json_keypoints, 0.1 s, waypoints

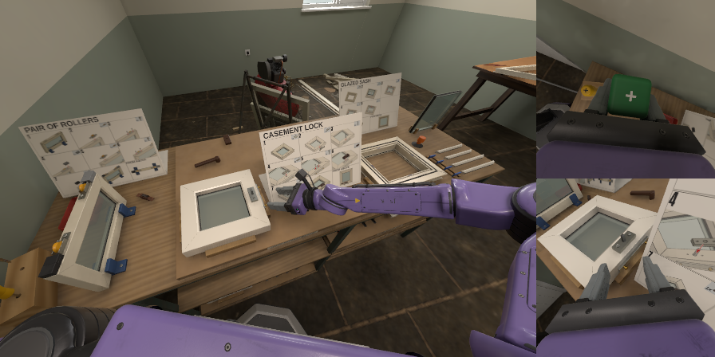R 487 32 973, 27 81 -53, 95 -31 0, 59. L 171 754 1122, -37 43 -82, 76 65 0, 46. Base. Head 8 49. Camera 127 11 1496, 65 9 -76, 14 -99 0
{"right": {"points": [454.5, -64.4, 1036.2, 449.1, 44.9, 972.9, 524.2, 20.0, 973.1]}, "left": {"points": [215.7, 702.6, 1220.7, 196.6, 775.7, 1121.8, 146.2, 732.6, 1121.9]}, "base": [0.0, 0.0, 0.000], "head": [0.138, 0.859]}

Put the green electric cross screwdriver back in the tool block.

{"right": {"points": [454.0, -63.6, 1036.3, 449.2, 45.6, 972.8, 524.1, 20.3, 972.9]}, "left": {"points": [212.3, 708.4, 1195.4, 184.5, 776.5, 1096.5, 144.4, 737.0, 1096.6]}, "head": [0.141, 0.859]}
